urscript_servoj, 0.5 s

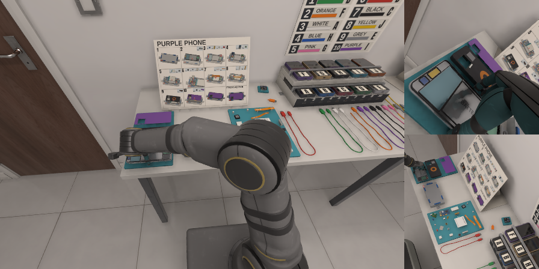R joints -22 21 31 104 -57 47 86, 424 313 22, 0 0 -100, 100 0 0, 49, tips 13 -3 105, 13 82 106, 5 37 55. Torso joints 386. Base. Head -5 48. Camera 18 153 557, 67 -6 -74, -9 -100 0
servoj([-0.3912, 0.3588, 0.5436, 1.8110, -0.9895, 0.8203, 1.5015])
rq_move(99)
set_thumb([0.013, -0.003, 0.105])
set_index([0.013, 0.082, 0.106])
set_middle([0.005, 0.037, 0.055])
set_torso([0.386])
set_base([0.000, 0.000, 0.0000])
set_head([-0.0863, 0.8380])

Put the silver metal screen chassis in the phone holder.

servoj([-0.1942, 0.1442, 0.5289, 1.9781, -0.7986, 0.6780, 1.2468])
rq_move(145)
set_thumb([0.013, 0.006, 0.106])
set_index([0.013, 0.074, 0.107])
set_middle([0.005, 0.038, 0.053])
set_base([0.000, 0.000, -0.0002])
set_head([-0.0884, 0.8375])
